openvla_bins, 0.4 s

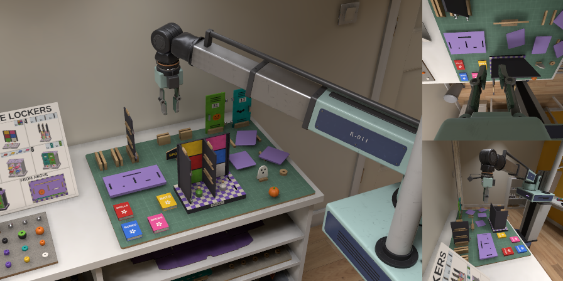R -125 -100 1594, -1 82 58, 92 -22 33, 25. Base. Camera 1095, 1 -82 -57

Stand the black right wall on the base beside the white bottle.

69 110 166 127 128 127 66 128 128 128
